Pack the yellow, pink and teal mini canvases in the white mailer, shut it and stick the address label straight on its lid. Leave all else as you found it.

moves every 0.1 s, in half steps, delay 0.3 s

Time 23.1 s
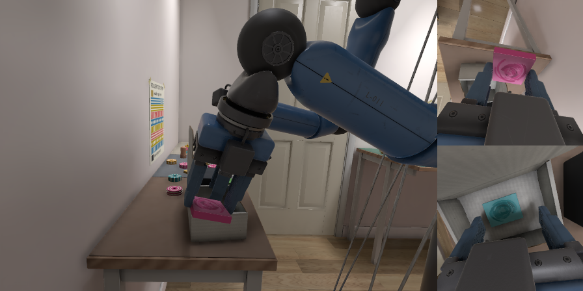C510 R499556394470596500499499600087e589507426 L498538333472593525404474489053e590509327

R494482622503528500500 L513498540467580518500
R492492628503528500500 L511502538465578517500
R489496629502528501500 L509506539466578515500
R487498628503528502500 L506508542465580514500
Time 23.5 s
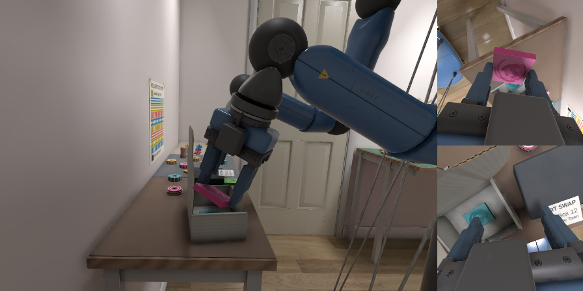C510 R499544415471596506520500598093e591508430 L501536341470594519422465552053e594510329

R483504627503528502500 L505510541463580513500
R475510624503526502500 L505510541464580511500
R463518620503526502500 L505510541466580509500
R452526614502528504500 L505510541464580508500
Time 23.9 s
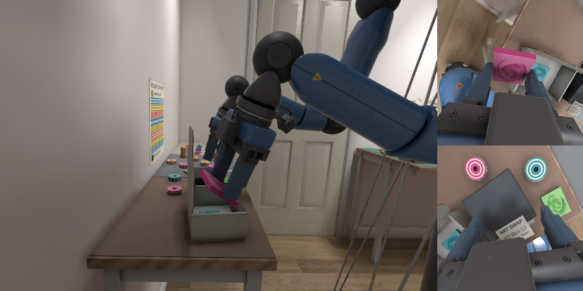C510 R497543440473595512538499593093e590508436 L503537349469594514464475590053e596510330

R446530607502528504500 L503510540462580507500
R443532600504526505500 L503510540464580505500
R448530586504522505500 L505510541465580504500
R460524567502518504500 L507510540463580503500
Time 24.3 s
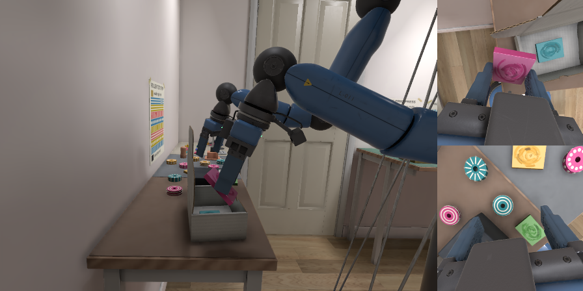C510 R490547469475595519558499581093e582505442 L505540359467594506531505595053e596510332

R474514545502512504500 L506510539462580501500
R482508527 L501510538462580501500
R492504511502502501500 L497512538463580500500
L493516537462580497500
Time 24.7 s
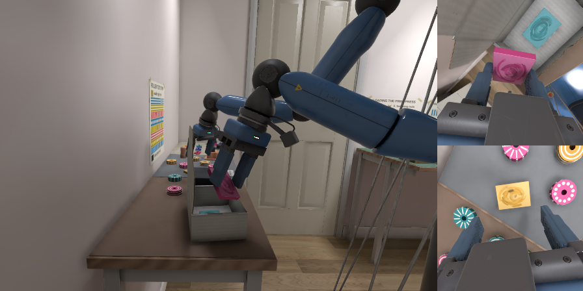C510 R480554488476594525571499570093e570499450 L505542368466594500579528555053e595510334

L488518536461580496500
L487518535462578494500
L487516535460578493500
L489516534462578491500
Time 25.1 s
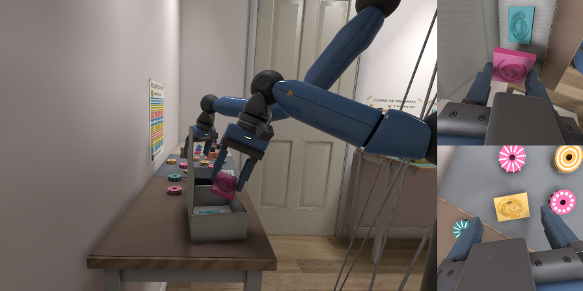C510 R478555492476593527573500568093e567497451 L505546376464593494593535491053e591509338

L491516533464572491500
L490514527469562492500
L493510520478546493500
L496506512487528498500
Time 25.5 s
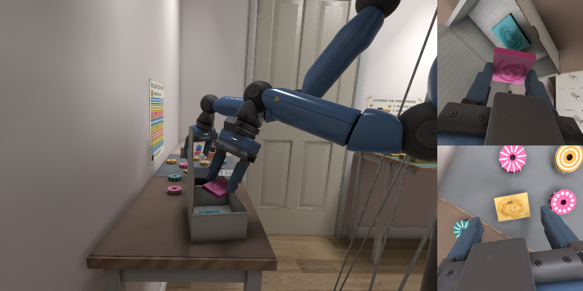C510 R477555492476593527573500568093e567497451 L502550384464592487571518432053e586507344

L498502506494512498500
R500498500
L500498500500500500500
hold
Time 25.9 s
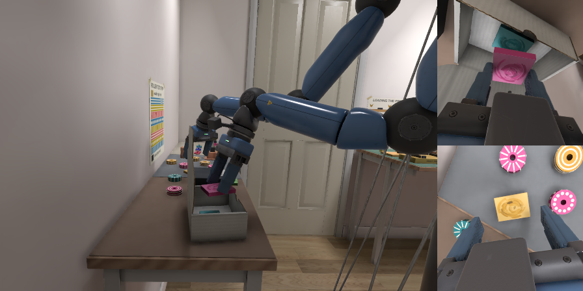C510 R477555492476593527573500568093e567497451 L500552389463591484542501409053e584506348

R500502500 L500502500
R499512502 L498512499
R496526505 L495526496
R496546509 L492548494
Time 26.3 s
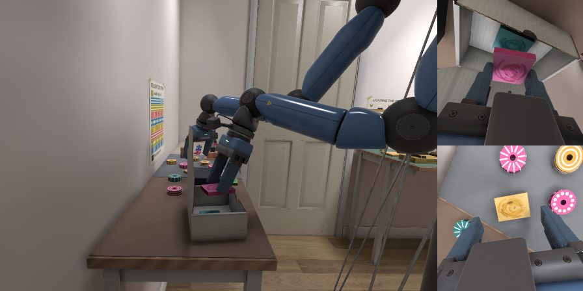C510 R477555492476593527573500568093e567497451 L500552389463591484541500409053e583506348

R494560511 L489562494
R494556508 L489558494
R495544506 L491544496
R498530503 L497526498
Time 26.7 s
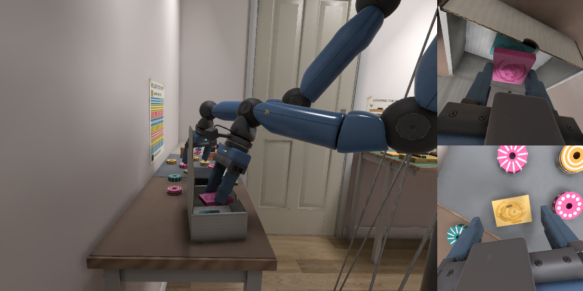C510 R477563493476593527573499568093e566496452 L499560388463591483541500409053e583505348

R499516502 L500512497
hold
L501500498
R500498500500502500475 L500500500500500500515
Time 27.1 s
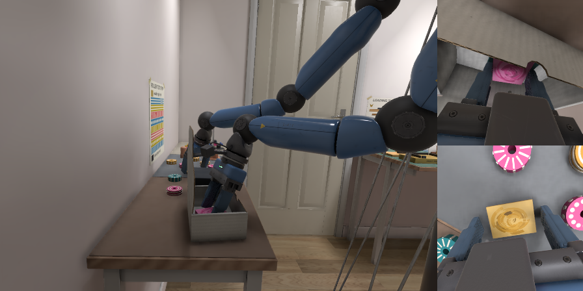C510 R475571495476593526573499568093e562493454 L497568388463591483541500409053e581505348

R500500500 L500500500
hold
hold
hold
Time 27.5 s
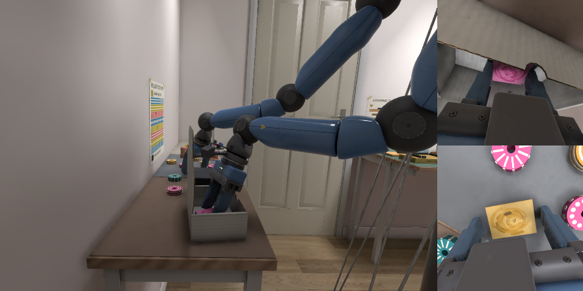C510 R475572495476593527574500567093e561492454 L497569387463591483541500409053e581505348

hold
hold
hold
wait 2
L502498501
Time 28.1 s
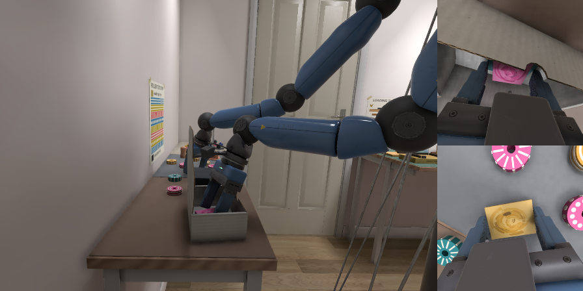C510 R475572495476593527574500567072e561492454 L497569387463591484541500409068e581505348

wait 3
R501492498500496500500 L502492501506496499500
R504480495498492499500 L506482502513490500500
R508464486498486499500 L510464500523480500500
R512450471498482499500 L512448497532470497462
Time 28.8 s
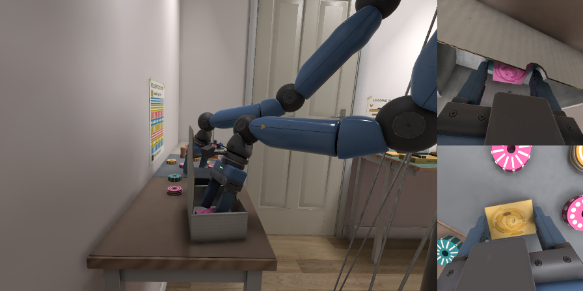C510 R475572495476593527574500568072e561492454 L497569388463591484541501409068e581505348

R517436450500476497500 L513436480542458494500
R521430428498472496500 L513428460548452489500
R527436408498470496500 L514426438551450485500
R529448394500470497500 L513426420549448481500
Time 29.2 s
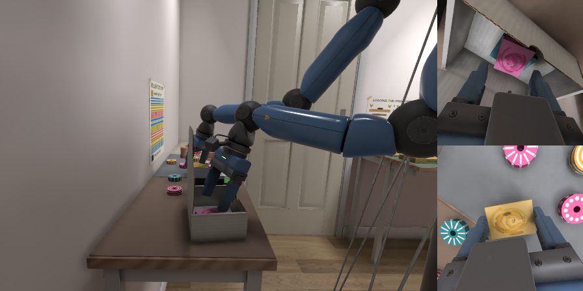C510 R477563490474594523565500576072e566496452 L499560387467594496557517420068e584506345

R532466384498472499500 L511428411548448476500
R532480379498472499500 L505432409548448473500
R535490376498470499500 L489440414544450468500
R534494373498470499500 L469450424542452464500
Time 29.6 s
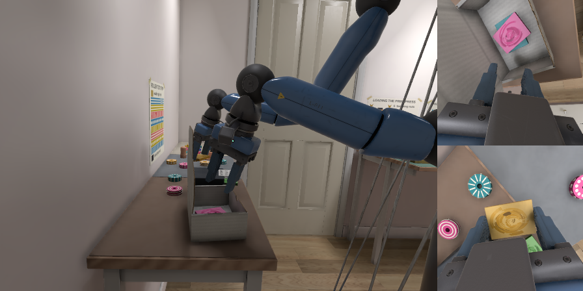C510 R483550469471594516547499588072e576502445 L502543373475595521585532458034e589509336

R534498373497470500500 L455464439535458466500
R533498375497470500500 L450478453529468472500
R533498375499470502500 L457488471518478479500
R533498372499470502500 L472494484511486486500
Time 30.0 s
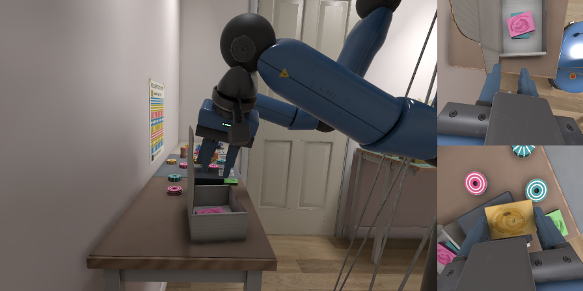C510 R490548442469595509526499597072e586506437 L498531355485588544599516501030e583508329

R529504374499472502500 L488496493
R522512377499472502500
R516518388499474502500
R510520403499478504500
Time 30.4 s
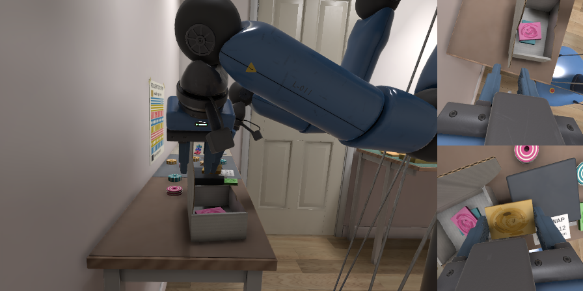C510 R496547418467594502506500600072e593508432 L490529350491584553599500517030e572504325

R504516431499484504500
R501512458499490502500
R500506480
hold
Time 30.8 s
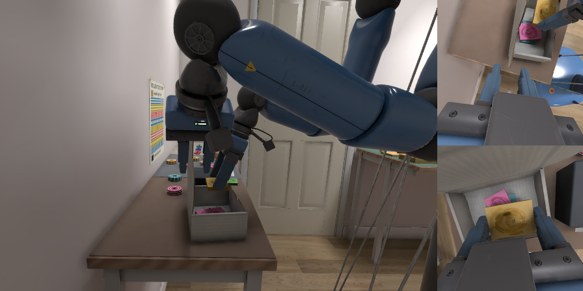C510 R500550394465594496488499599072e593508427 L490529349491584553599500517030e571504325

hold
hold
R499510502
R496524499 L500500500
R491540498500498500500
